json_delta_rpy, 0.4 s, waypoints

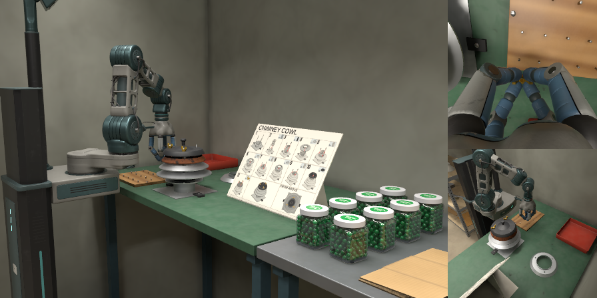R 403 5 104, 0 -1 -100, 65 76 -1, 10, tips 0 -15 157, 15 0 157, 0 14 157, -14 0 157. Base. Camera -610 -1707 437, 61 78 -15, 78 -62 -1

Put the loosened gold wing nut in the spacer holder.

{"arm": {"position": {"x": -1.9, "y": 13.3, "z": -65.1}, "rotation": {"roll": 0.6, "pitch": -0.1, "yaw": -7.0}, "grip": 0.00, "thumb": {"thumb_x": 0.0, "thumb_y": 4.6, "thumb_z": -2.0}, "index": {"index_x": -6.8, "index_y": 0.0, "index_z": -3.1}, "middle": {"middle_x": 0.0, "middle_y": -6.8, "middle_z": -3.3}, "ring": {"ring_x": 7.6, "ring_y": 0.0, "ring_z": -3.6}}}
